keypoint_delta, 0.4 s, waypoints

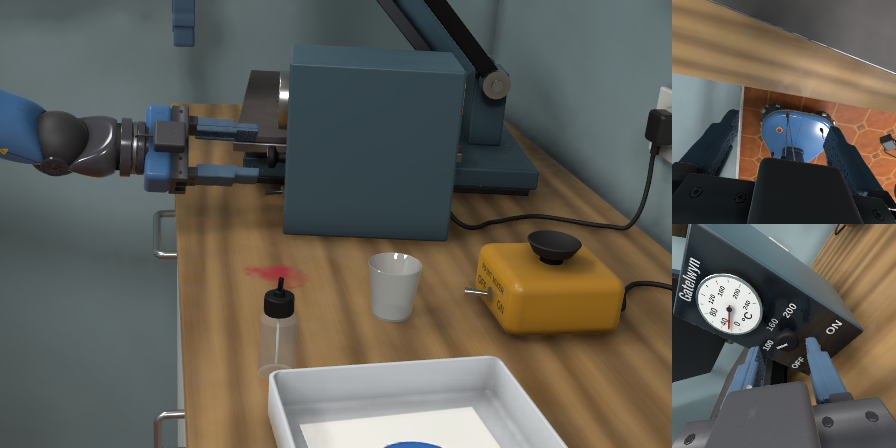R -87 347 1070, 98 6 20, 9 74 -67, 47. L -209 257 1358, 0 100 0, 18 0 -98, 94. Camera 430, 2 37 93, 100 -6 0

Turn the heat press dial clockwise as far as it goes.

R518502521512495455497501462 L500500499
